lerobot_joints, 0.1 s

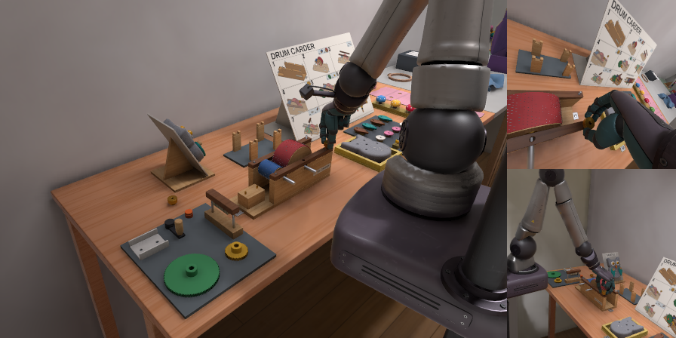R joints 60 23 27 134 50 -20 -45, 369 -231 99, 0 0 -100, 68 -73 0, 16, tips 14 31 124, 24 62 125, 6 62 125, -10 43 56, -22 42 51. Torso joints 710. Base. Camera -58 584 556, 55 -66 -52, -77 -64 0
{"j1.pos": 60.2, "j2.pos": 23.0, "j3.pos": 26.7, "j4.pos": 134.4, "j5.pos": 50.0, "j6.pos": -19.7, "j7.pos": -45.0, "grip.pos": 16, "thumb_x.pos": 13.5, "thumb_y.pos": 31.0, "thumb_z.pos": 124.0, "index_x.pos": 23.9, "index_y.pos": 61.5, "index_z.pos": 124.9, "middle_x.pos": 5.9, "middle_y.pos": 62.0, "middle_z.pos": 124.6, "ring_x.pos": -10.3, "ring_y.pos": 42.8, "ring_z.pos": 56.0, "little_x.pos": -21.9, "little_y.pos": 41.7, "little_z.pos": 51.0, "t1.pos": 709.9, "forward.pos": 0.0, "left.pos": 0.0, "turn_left.pos": 0.0}

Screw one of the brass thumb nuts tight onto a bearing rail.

{"j1.pos": 55.7, "j2.pos": 22.8, "j3.pos": 24.2, "j4.pos": 133.9, "j5.pos": 58.7, "j6.pos": -22.0, "j7.pos": -46.8, "grip.pos": 1, "thumb_x.pos": 20.0, "thumb_y.pos": 58.0, "thumb_z.pos": 113.8, "index_x.pos": 21.3, "index_y.pos": 50.3, "index_z.pos": 121.1, "middle_x.pos": 6.0, "middle_y.pos": 50.4, "middle_z.pos": 119.9, "ring_x.pos": -10.3, "ring_y.pos": 43.7, "ring_z.pos": 55.6, "little_x.pos": -21.2, "little_y.pos": 40.8, "little_z.pos": 51.5, "t1.pos": 710.0, "forward.pos": -0.1, "left.pos": 0.0, "turn_left.pos": 0.0}
